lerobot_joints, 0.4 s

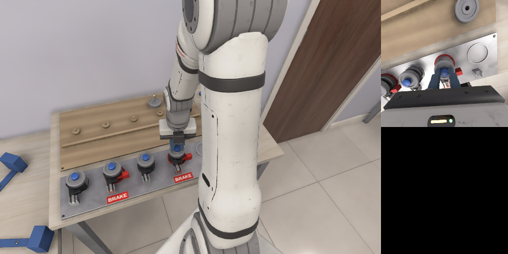R joints 31 17 138 0 26 10, 355 -179 955, -1 0 -100, -66 -75 0, 21. Torso joints 553. Base. Camera 50 155 1594, 39 -52 -76, -74 -66 6
{"j1.pos": 31.2, "j2.pos": 16.6, "j3.pos": 137.5, "j4.pos": -0.4, "j5.pos": 26.1, "j6.pos": 10.2, "grip.pos": 19, "t1.pos": 552.5, "forward.pos": 0.0, "left.pos": 0.0, "turn_left.pos": 0.0}

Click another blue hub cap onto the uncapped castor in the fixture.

{"j1.pos": 31.2, "j2.pos": 17.3, "j3.pos": 137.6, "j4.pos": -0.4, "j5.pos": 25.3, "j6.pos": 10.2, "grip.pos": 28, "t1.pos": 552.6, "forward.pos": 0.0, "left.pos": 0.0, "turn_left.pos": 0.0}
